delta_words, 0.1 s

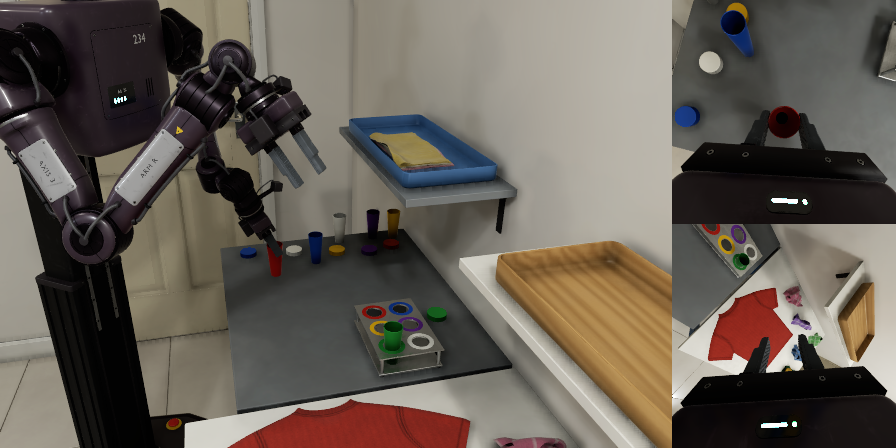R -49 310 871, 55 81 -21, 76 -59 -28, 40. L -164 672 1309, 39 91 18, 41 0 -91, 41. Base. Camera 797, 0 42 91, 100 1 0

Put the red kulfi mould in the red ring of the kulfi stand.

R right 0 tipaway 0 L right 29 up 3 near 26 cw 7 close 2 B500500500
